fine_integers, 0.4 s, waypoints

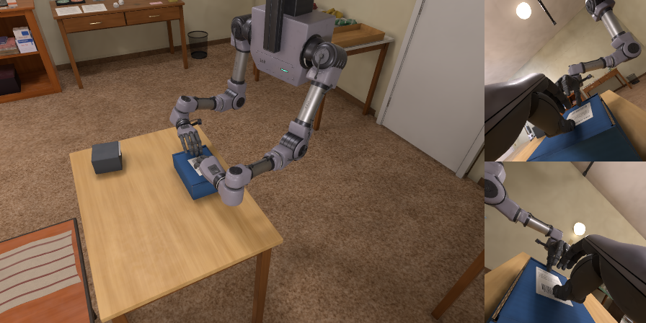R 457 -48 868, 22 71 -67, 25 62 74, 44, tips 15 18 124, 23 77 126, 5 77 125, -13 77 122, -35 78 109. L 478 40 857, -14 -75 -65, 7 64 -76, 20, tips 14 -26 125, 22 -61 125, 5 -62 125, -12 -62 122, -31 -63 109. Base. Camera 1049 848 1702, -53 -56 -64, -74 67 2
45707,-4787,86804,4937,27360,12228,4396,1543,1798,12426,2318,7691,12570,500,7698,12540,-1348,7725,12166,-3452,7782,10930,47758,3970,85677,-1872,-27612,12733,2047,1408,-2602,12495,2172,-6138,12528,500,-6161,12483,-1211,-6208,12176,-3133,-6259,10926,0,0,0

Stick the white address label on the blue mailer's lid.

46009,-3455,86909,4771,27141,12890,1649,1524,3155,12427,2164,6274,12575,500,6445,12542,-1225,6415,12168,-3204,6552,10932,47847,4503,84655,-1877,-27374,12790,2381,1344,-2216,12560,2169,-6104,12539,500,-6179,12470,-1246,-6201,12179,-3136,-6300,10933,-2,-5,-1
